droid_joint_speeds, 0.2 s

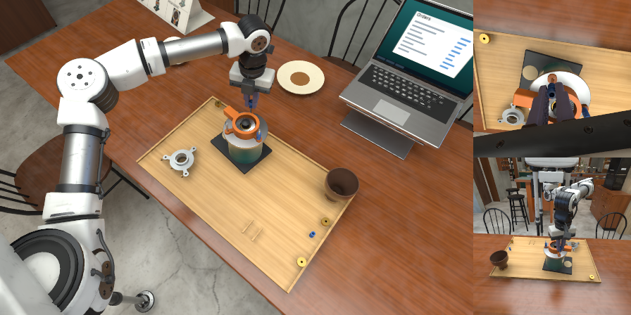R joints -48 109 95 79 70 88 -51, 823 73 928, 0 -1 -100, 35 -94 1, 12. Torso joints 556. Base. Camera 385 -250 1537, 38 34 -86, 64 -77 -2

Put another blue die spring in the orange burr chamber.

[-0.02, 0.00, 0.00, 0.03, 0.00, -0.01, -0.01, 1.00, 0.000, 0.000, 0.000, 0.00]
